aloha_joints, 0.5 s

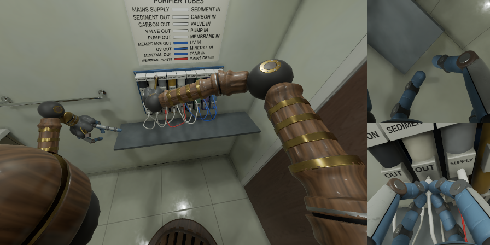R joints -10 107 -114 91 33 -58 -105, 734 393 1155, 79 46 -42, -7 -60 -80, 8, tips 0 -12 178, 13 1 178, 0 15 179, -15 0 178. L joints 99 44 -56 112 61 -112 6, 469 671 979, 33 -13 -94, -91 -32 -27, 24, tips 0 22 179, 146 0 158, 0 -22 179, -146 0 157. Torso joints 337. Base. Head 15 44. Camera 114 26 1586, 69 19 -70, 26 -97 0
[1.732, 0.766, -0.973, 1.949, 1.072, -1.956, 0.111, 0.12, 0.000, 0.022, 0.179, 0.146, 0.000, 0.158, 0.000, -0.022, 0.179, -0.146, 0.000, 0.157, -0.183, 1.867, -1.997, 1.595, 0.572, -1.012, -1.835, 0.04, 0.000, -0.012, 0.178, 0.013, 0.001, 0.178, 0.000, 0.015, 0.179, -0.015, 0.000, 0.178, 0.337, 0.000, 0.000, 0.000, 0.263, 0.766]

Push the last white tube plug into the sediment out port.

[1.730, 0.767, -0.973, 1.945, 1.071, -1.954, 0.110, 0.12, 0.000, 0.022, 0.179, 0.145, 0.000, 0.158, 0.000, -0.023, 0.179, -0.145, 0.000, 0.158, -0.194, 1.856, -2.000, 1.548, 0.577, -0.985, -1.855, 0.00, 0.000, 0.004, 0.167, -0.015, 0.001, 0.159, -0.001, -0.013, 0.159, 0.013, 0.001, 0.158, 0.337, 0.000, 0.000, 0.000, 0.261, 0.767]
